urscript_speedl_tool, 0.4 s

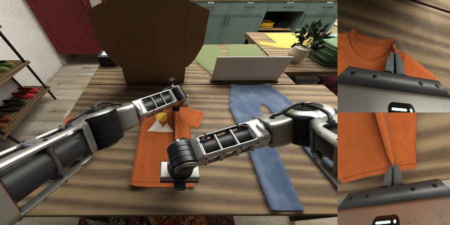R 31 519 137, 0 100 0, 100 0 0, 3. L 33 516 507, 1 82 57, 100 0 -1, 3. Base. Head 0 49. Camera 1340, 0 75 66, 100 0 0

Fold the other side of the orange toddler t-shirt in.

speedl(in_tool([-0.002, -0.021, -0.083, 0.01, 0.01, 0.00]), a=5) # right
rq_move(246) # right
speedl(in_tool([0.050, -0.020, -0.067, 0.00, 0.00, 0.00]), a=5) # left
rq_move(246) # left
set_base([0.000, 0.000, 0.000])
set_head([0.00, 0.00])
